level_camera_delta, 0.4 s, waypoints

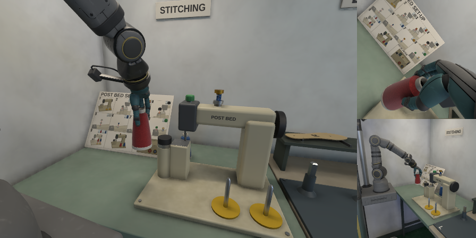R -104 129 452, 0 100 1, 13 -1 99, 37, tips 13 14 105, 20 64 106, 6 63 105. Base. Camera 367, 1 27 96, 100 -2 0

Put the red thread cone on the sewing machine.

R653490436499542501485t501521495i499489498m500490497 B500500500
